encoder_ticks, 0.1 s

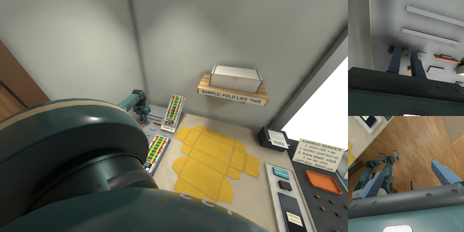R joints 30 107 -6 123 -64 102 -150, 284 -395 400, 0 0 -100, 0 -100 0, 110. L joints 18 55 1 46 -128 81 -11, 356 672 27, 1 1 -100, 43 -90 0, 22. Torso joints 478. Base. Head 47 41. Camera 87 61 612, 51 55 -66, 73 -68 0
2392,3263,1977,3446,1324,3209,345,110,2257,2677,2060,2566,587,2971,1925,22,478,0,0,2048,2582,2517

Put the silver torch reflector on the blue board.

2393,3264,1976,3447,1324,3209,345,110,2257,2678,2061,2566,587,2971,1925,9,478,0,0,2048,2581,2517
